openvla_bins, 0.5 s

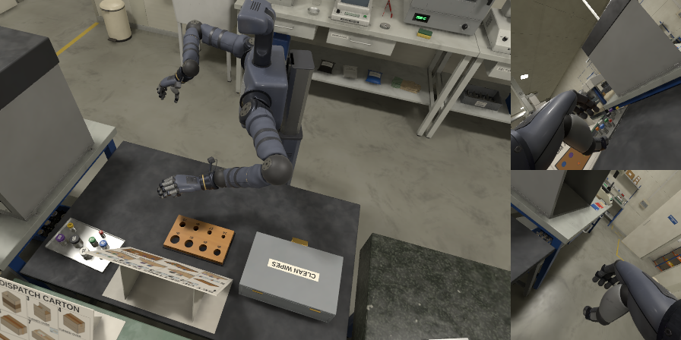R -413 -342 1569, -15 61 78, -96 -29 4, 50, tips 15 14 124, 21 79 126, 4 79 125, -13 80 122, -28 81 109. L -336 85 1259, -74 53 40, 63 36 69, 50, tips 15 -15 124, 21 -79 126, 4 -79 125, -12 -80 122, -27 -82 110. Base. Camera 2005, 6 -63 -77

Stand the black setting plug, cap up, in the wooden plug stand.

128 128 128 128 128 128 132 128 128 128 128 128 128 128 128 128 128 128 128 128 128 128 128 128 128 128 128 128 131 128 128 128 128 128 128 128 128 128 128 128 128 128 128 128 230 128 129
